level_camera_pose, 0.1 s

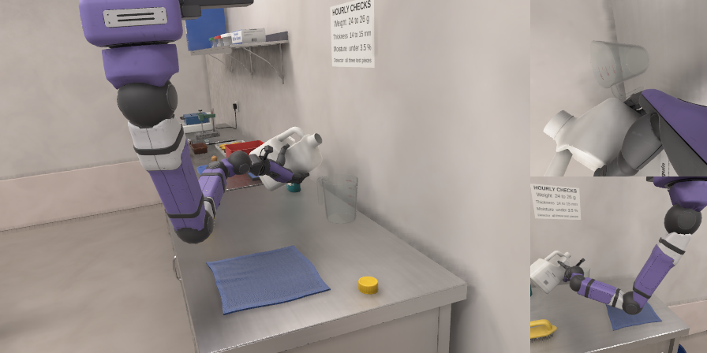R 77 377 1413, 58 -23 78, 52 84 -13, 93, tips 14 -8 122, 20 111 115, 3 112 119, -13 113 115, -29 104 97. Base. Camera 579, -2 29 96, 100 8 0
R519594603558477578552584487093t500500500i500500500m500500500r500500500l500500500 B500500500

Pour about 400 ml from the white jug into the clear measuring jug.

R521593602564475573542590494090t510544497i500480505m500490502r500491504l499489506
